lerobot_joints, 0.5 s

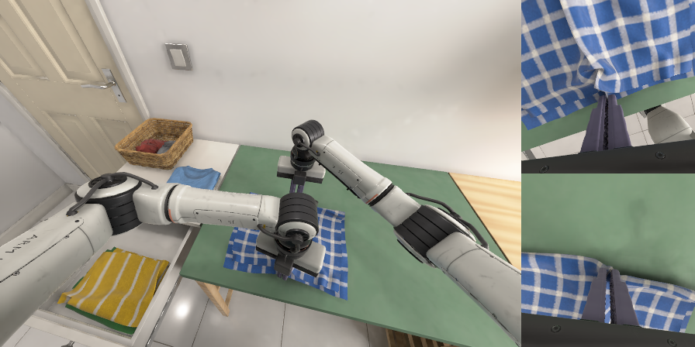R joints 56 13 -51 70 -134 101 53, 550 -115 820, 2 -1 -100, -22 -98 0, 7. L joints 69 4 -92 102 -111 91 74, 314 -57 821, -1 0 -100, -41 -91 0, 2. Torso joints 369. Base. Head 0 45. Camera 151 0 1341, 71 0 -71, 0 -100 0
{"right_j1.pos": 55.5, "right_j2.pos": 12.8, "right_j3.pos": -51.1, "right_j4.pos": 69.7, "right_j5.pos": -133.7, "right_j6.pos": 101.0, "right_j7.pos": 52.6, "right_grip.pos": 6, "left_j1.pos": 68.8, "left_j2.pos": 3.8, "left_j3.pos": -91.9, "left_j4.pos": 101.7, "left_j5.pos": -110.9, "left_j6.pos": 91.2, "left_j7.pos": 73.6, "left_grip.pos": 2, "t1.pos": 369.3, "forward.pos": 0.0, "left.pos": 0.0, "turn_left.pos": 0.0, "pan.pos": 0.1, "tilt.pos": 45.1}

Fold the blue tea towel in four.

{"right_j1.pos": 57.4, "right_j2.pos": 13.5, "right_j3.pos": -53.0, "right_j4.pos": 71.0, "right_j5.pos": -131.8, "right_j6.pos": 101.6, "right_j7.pos": 54.4, "right_grip.pos": 4, "left_j1.pos": 69.3, "left_j2.pos": 3.8, "left_j3.pos": -91.0, "left_j4.pos": 102.5, "left_j5.pos": -110.4, "left_j6.pos": 92.3, "left_j7.pos": 76.5, "left_grip.pos": 0, "t1.pos": 369.0, "forward.pos": -0.3, "left.pos": 0.0, "turn_left.pos": 0.0, "pan.pos": 0.1, "tilt.pos": 45.0}
